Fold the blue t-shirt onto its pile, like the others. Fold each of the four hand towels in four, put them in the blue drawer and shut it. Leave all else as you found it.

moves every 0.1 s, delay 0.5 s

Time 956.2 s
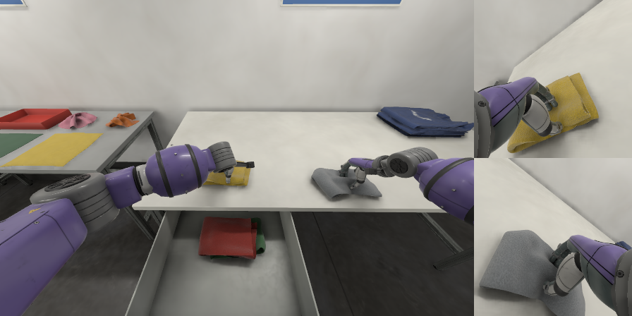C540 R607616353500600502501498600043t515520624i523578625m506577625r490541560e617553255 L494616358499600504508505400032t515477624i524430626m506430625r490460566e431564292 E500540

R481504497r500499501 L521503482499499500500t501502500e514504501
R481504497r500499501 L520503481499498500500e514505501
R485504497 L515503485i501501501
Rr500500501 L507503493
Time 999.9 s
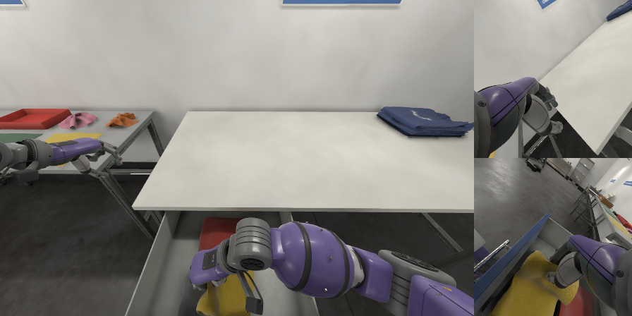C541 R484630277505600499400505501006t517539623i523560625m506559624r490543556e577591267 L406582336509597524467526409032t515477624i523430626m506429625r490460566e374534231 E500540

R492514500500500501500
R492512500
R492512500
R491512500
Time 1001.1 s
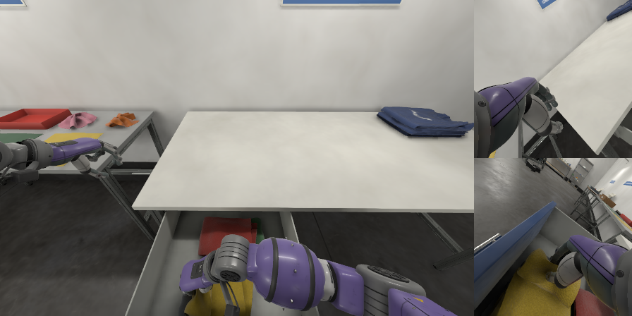C541 R474647277503600499400503501006t517539623i523560625m506559624r490543556e568597263 L406582336509597524467526409032t515477624i523430626m506429625r490460566e374534231 E500540

hold
hold
R497499500
R494498500
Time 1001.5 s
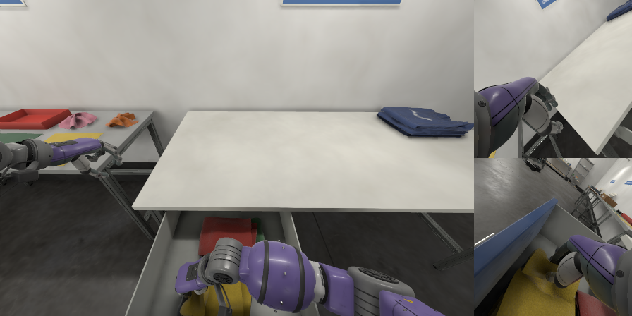C541 R470650277503600499400503501006t517539623i523560625m506559624r490543556e565598263 L406582336509597524467526409032t515477624i523430626m506429625r490460566e374534231 E500540

R493498501
R493498501
R493499500
R494501500
R494502500
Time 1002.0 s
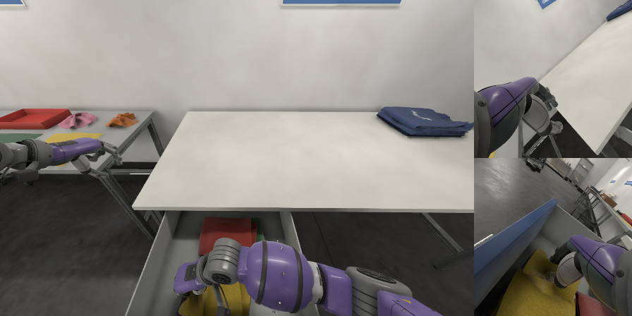C541 R469649277503600499400503501006t517539623i523560625m506559624r490543556e564598263 L406582336509597524467526409032t515477624i523430626m506429625r490460566e374534231 E500540

R494502500
hold
hold
hold
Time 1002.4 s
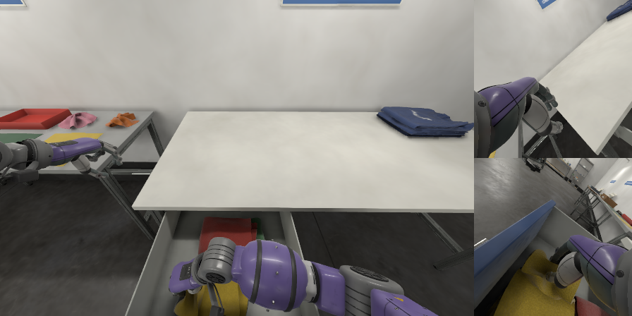C541 R466649277503600499400503501006t517539623i523560625m506559624r490543556e561599263 L406582336509597524467526409032t515477624i523430626m506429625r490460566e374534231 E500540

R498500500
R496500500t500517493
R495500500t499511496i499492498m500494498r500499502
R495499500t498501499i500498499m500500499r500497506
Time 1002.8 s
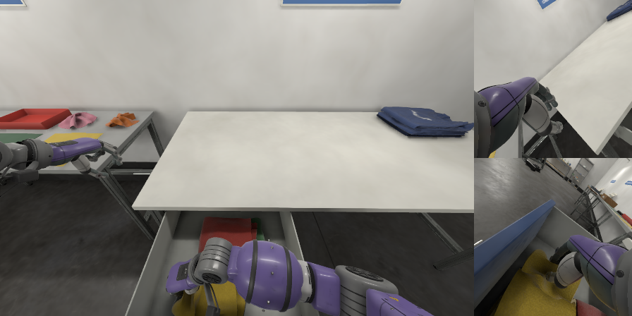C541 R465649277503600499400503501006t517539623i523560625m506559624r490543556e560599263 L406582336509597524467526409032t515477624i523430626m506429625r490460566e374534231 E500540

R496499500t498492501i500504500m500505500r500499507
R496500500i500502500m500503500r500498508
R496500500t498488501i500508500m500509501
R496500500t498492501i500503500m500504501
R496500500t499488500i500508500m500508500r500500501
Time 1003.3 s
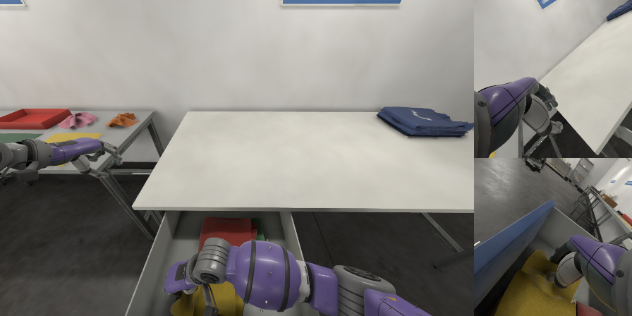C541 R463649277503600499400503501006t517538623i523560625m506559625r490543557e558599264 L406582336509597524467526409032t515477624i523430626m506429625r490460566e374534231 E500540

R496500500t499494500i500502500m500501500
R496499500t500490499i500507500m500506500
R496499500t500498500i500502500m500502500
R496500500t501496500i500508500m500508500
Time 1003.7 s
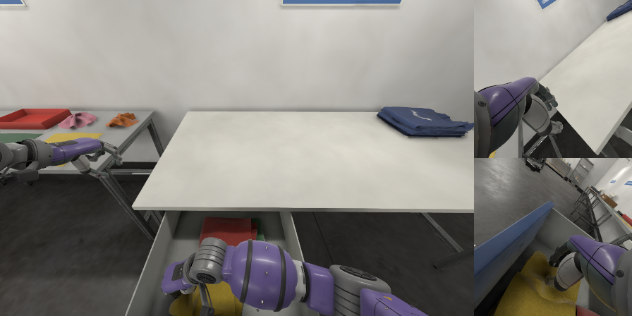C541 R462649277503600499400503501023t515528624i523565625m506566625r490540565e556599264 L406582336509597524467526409032t515477624i523430626m506429625r490460566e374534231 E500540

R496500500t501501500i500504500m500504500
R496500500t501495500i500508500m500508500
R496498500m500506500
R496493500
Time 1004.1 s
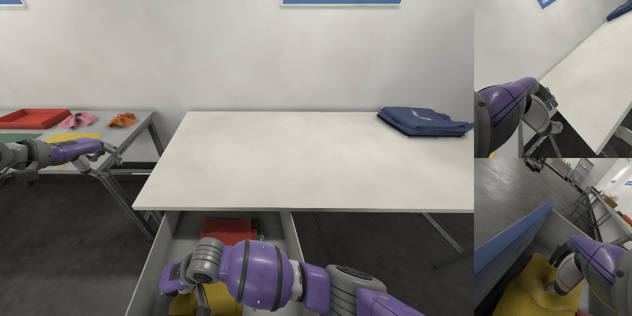C541 R460649277503600499400503501038t514518624i523571625m506571625r490540566e555599264 L406582336509597524467526409032t515477624i523430626m506429625r490460566e374534231 E500540

R497488501i500502500
R497485501
R498484501
R500480502
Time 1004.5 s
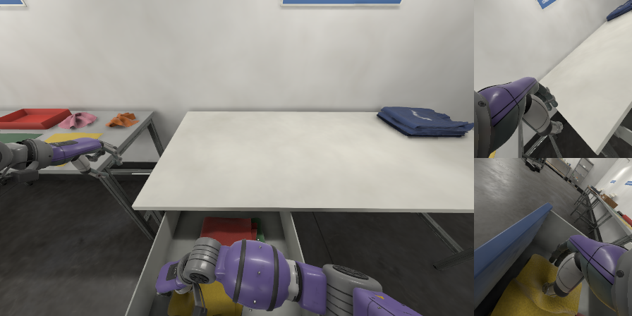C541 R458649277503600499400503501045t515516624i524577625m506577625r490540566e553599264 L406582336509597524467526409032t515477624i523430626m506429625r490460566e374534231 E500540

R503475504e503491512
R505473504
R506472505
R505473504
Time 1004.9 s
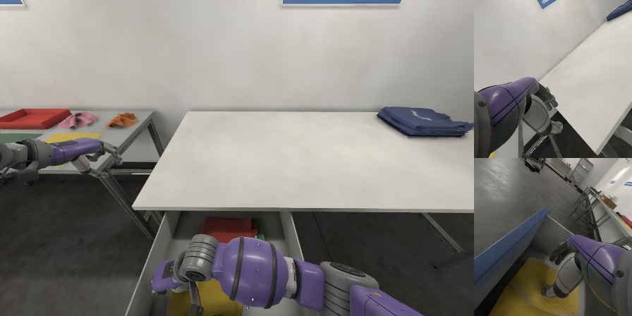C541 R457644277503600500400503501054t515512624i524581625m507582625r490540566e552598266 L406582336509597524467526409032t515477624i523430626m506429625r490460566e374534231 E500540

R506474505
R511473508
R516474511500501501500
R519474512
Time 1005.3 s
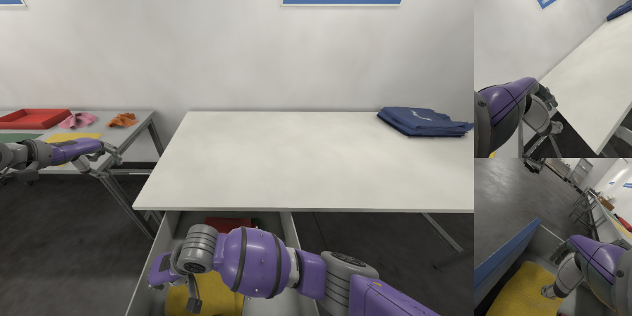C541 R458633278503600500400503501054t515512624i524581625m507582625r490540566e553595270 L406582336509597524467526409032t515477624i523430626m506429625r490460566e374534231 E500540

R519475511500501501500
R519474512500501501500
R519474511499501501500
R519474511499501501500
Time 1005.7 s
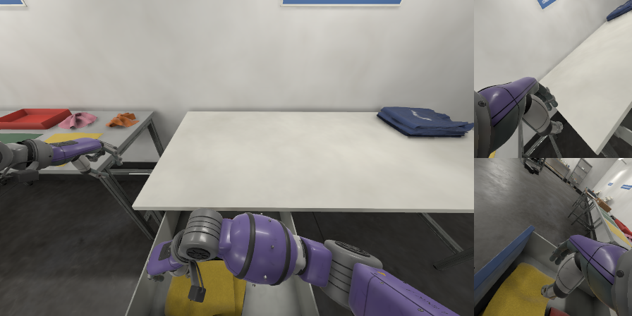C541 R462621281503600500400503501054t515512624i524581625m507582625r490540566e557591274 L406582336509597524467526409032t515477624i523430626m506429625r490460566e375534232 E500540

R518476511500501500500
R511485507500501500500
hold
R500500501
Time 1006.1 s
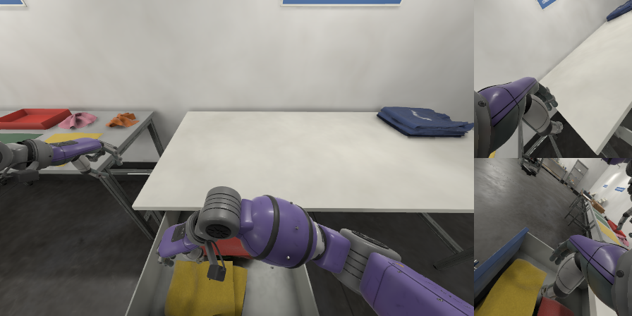C541 R469612286501600500400501502054t515512624i524581625m507582625r490540566e562588277 L406582336509597524467526409032t515477624i523430626m506429625r490460566e374534232 E500540

hold
R501501500t500501500i500499500m500499500
R506511498500500501500
R512521496500499502500i500499500
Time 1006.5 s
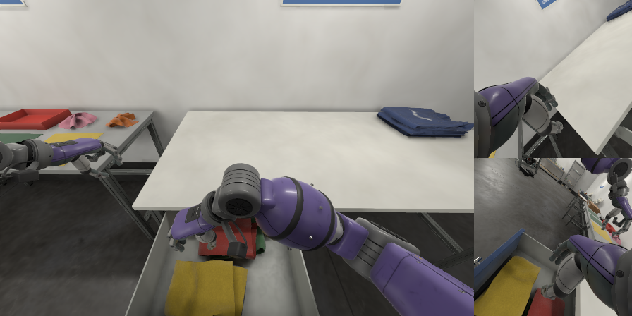C541 R476602290500600500400500504054t515512624i524581625m507582625r490540566e567584279 L406582336509597524467526409032t515477624i523430626m506429625r490460566e374534231 E500540

R515526495500499503500i500499500m500499500
R515526495500499503500
R515527495500499503500t500505500i500498500m500498500
R515527496500499503500t500502500
